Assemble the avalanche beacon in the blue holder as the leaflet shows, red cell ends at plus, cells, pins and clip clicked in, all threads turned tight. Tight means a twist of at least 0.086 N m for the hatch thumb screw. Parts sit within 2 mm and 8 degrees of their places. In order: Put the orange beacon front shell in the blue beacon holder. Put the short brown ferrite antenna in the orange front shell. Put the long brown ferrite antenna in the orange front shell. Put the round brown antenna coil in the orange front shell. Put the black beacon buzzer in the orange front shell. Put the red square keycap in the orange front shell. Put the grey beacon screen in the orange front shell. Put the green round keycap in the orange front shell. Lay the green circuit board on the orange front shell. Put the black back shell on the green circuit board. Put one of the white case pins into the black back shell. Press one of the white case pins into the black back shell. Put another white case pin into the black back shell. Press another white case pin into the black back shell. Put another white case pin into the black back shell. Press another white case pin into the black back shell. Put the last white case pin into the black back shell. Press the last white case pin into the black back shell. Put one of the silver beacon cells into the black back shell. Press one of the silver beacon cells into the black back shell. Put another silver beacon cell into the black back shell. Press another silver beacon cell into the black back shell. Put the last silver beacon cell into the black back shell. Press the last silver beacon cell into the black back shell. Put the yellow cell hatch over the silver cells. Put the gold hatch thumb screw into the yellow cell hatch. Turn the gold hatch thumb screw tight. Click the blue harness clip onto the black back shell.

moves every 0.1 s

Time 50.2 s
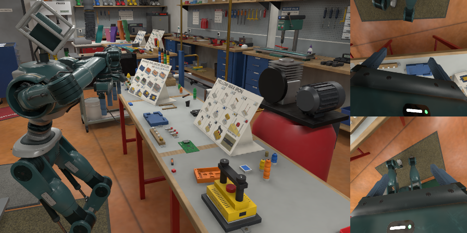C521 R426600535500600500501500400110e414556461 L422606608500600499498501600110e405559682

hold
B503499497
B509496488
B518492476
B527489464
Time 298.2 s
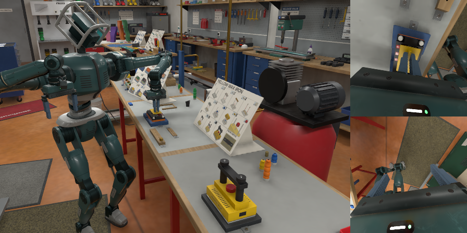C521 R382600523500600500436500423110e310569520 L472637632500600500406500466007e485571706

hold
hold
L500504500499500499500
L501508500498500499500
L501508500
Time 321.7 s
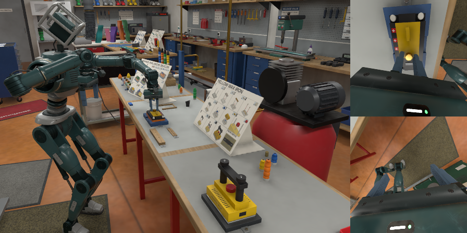C521 R399600565500600500482500402110e338569528 L469639644504600498401504485025e426575708

L500500500500447500500
L500500500500446500500
L499500500500446500500
L500500500500446500500
L500500500500446500500
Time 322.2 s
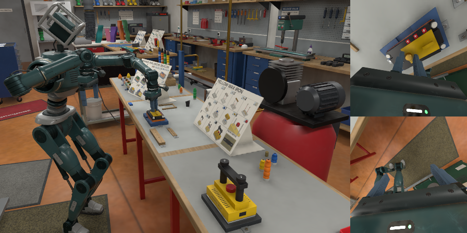C521 R399600565500600500482500402110e338569528 L469639644504600501462502407025e425574706

L500500500500446500500
L500500500500446500500
L500500500500447500500
L499500500500447500500
L500500500500446500500e499496496
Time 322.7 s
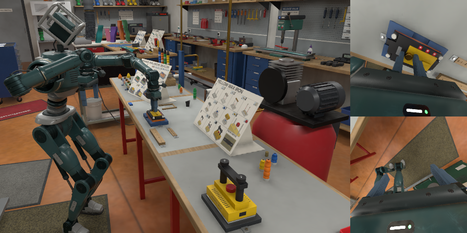C521 R399600565500600500482500402110e338569528 L468639644500600502560502420025e425573703

L500500500500447500500
L500500500500446500500
L500500500500446500500
L500500500500446500500
L500500500500449500500
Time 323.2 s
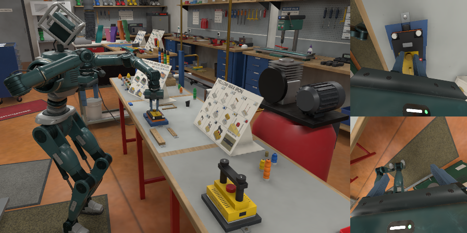C521 R399600565500600500482500402110e338569528 L469639644498600500600502509025e425572703

L501500500500456500500
L500500500500468500476
L500500500500484500500
hold
hold
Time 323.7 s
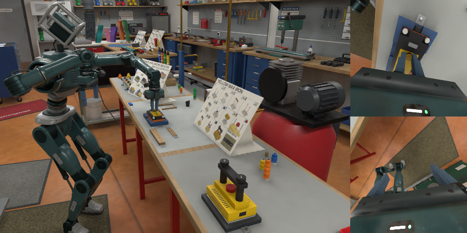C521 R399600565500600500482500402110e338569528 L469639644498600499589503546016e425571703

L500500500500506500500
L500500500500519500500
L500500500500534500500
L500500500500545500500
L500500500500551500500
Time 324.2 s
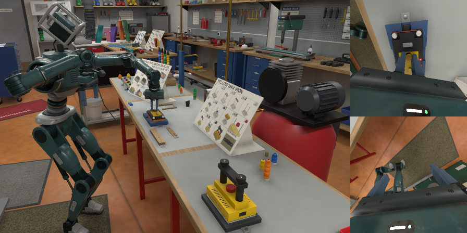C521 R399600565500600500482500402110e338569528 L469639644498600501600502491016e425572703

L500500500500554500500
L500500500500554500500
L500500500500554500500
L499500500500553500500
L500500500500553500500
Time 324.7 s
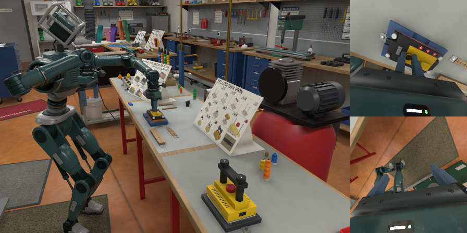C521 R399600565500600500482500402110e338569528 L469639644501600502544501410016e425573704

L500500500500553500500
L500500500500555500500e501498502
L500500500500554500500
L500500500500553500500
L500500500500554500500
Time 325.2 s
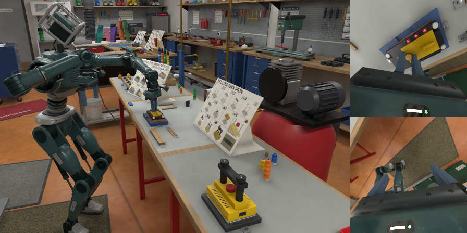C521 R399600565500600500482500402110e338569528 L469640644503600500446502416016e425573706

L500500500500555500500
L500500500500554500500
L500500500500554499500
L500500500500554499500
L500500500500554500500
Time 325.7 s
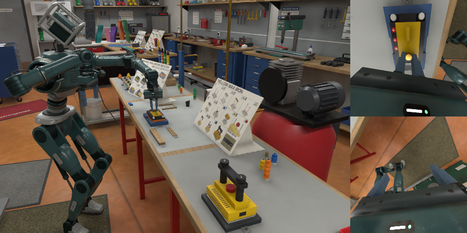C521 R399600565500600500482500402110e338569528 L469639644504600497400504503016e426575708

L501500500500554500500
L501500499500553500500
L500500499500554499500
L500500499500554499500
L500500499500554500500
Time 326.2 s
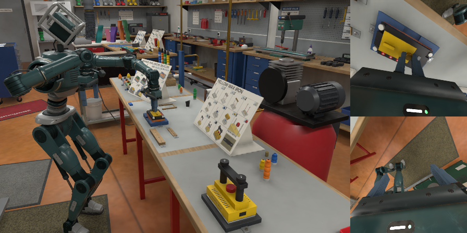C521 R399600565500600500482500402110e338569528 L469640644501600496443504582016e426577708

L500500500499554500500
L500500500499554500500
L500500500499554500500
L500500499499551500500
L500500499499543500500
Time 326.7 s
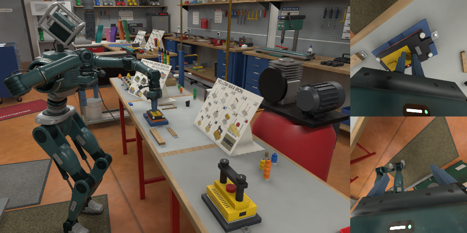C521 R399600565500600500482500402110e338569528 L469640644498600497546503589016e426578706

L500500499499532500500
L500500500500516500500
L500500500500505500500
hold
hold
